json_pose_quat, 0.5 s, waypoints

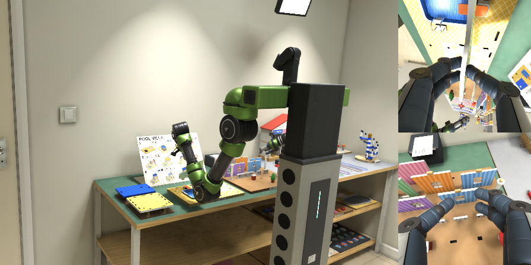R 547 -417 174, 79 -8 -61, -9 -100 2, 29, tips 0 -24 146, 12 22 147, -12 22 147. L 528 143 160, -16 -44 -88, 99 -8 -14, 0, tips 0 8 144, 12 -8 146, -12 -9 146. Base. Camera -937 1119 680, 81 -56 -19, -56 -83 5
{"right": {"position": [0.547, -0.417, 0.174], "rotation": [0.029, 0.895, -0.037, 0.443], "gripper": 0.029, "thumb": [0.000, -0.024, 0.146], "index": [0.012, 0.022, 0.147], "middle": [-0.012, 0.022, 0.147]}, "left": {"position": [0.528, 0.143, 0.160], "rotation": [0.107, 0.702, 0.670, -0.218], "gripper": 0.000, "thumb": [0.000, 0.008, 0.144], "index": [0.012, -0.008, 0.146], "middle": [-0.012, -0.009, 0.146]}, "base": [0.000, 0.000, 0.000]}

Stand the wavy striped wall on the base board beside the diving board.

{"right": {"position": [0.547, -0.418, 0.174], "index": [0.012, 0.023, 0.147], "middle": [-0.012, 0.023, 0.147]}, "left": {"position": [0.569, 0.141, 0.127], "thumb": [0.000, -0.020, 0.126], "index": [0.012, 0.018, 0.130], "middle": [-0.012, 0.018, 0.130]}}
